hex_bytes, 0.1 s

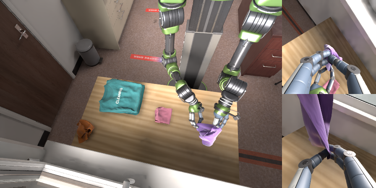R 239 1047 276, 3 49 -87, -91 -34 -23, 0, tips 0 -6 146, 12 3 148, -12 3 147. L 321 896 236, 6 91 -41, -81 -20 -56, 0, tips 0 5 145, 12 -6 147, -12 -7 147. Base. Camera 2022, -10 89 44, 99 11 0

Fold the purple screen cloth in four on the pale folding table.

8018697A77E57D47CFFF88008008008008008008008008007D97D48017DE7FE86DFFF800800800800800800800800800800800800
